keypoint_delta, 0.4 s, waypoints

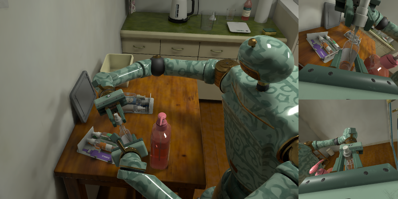R -97 614 684, 37 13 -92, -91 26 -33, 25. L -69 699 676, -13 36 92, 93 -28 24, 37. Base. Camera 1618, 1 60 80, 100 -1 0

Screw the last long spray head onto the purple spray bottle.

R507504501491504495498496499 L500500500496501499505499501 B500500500
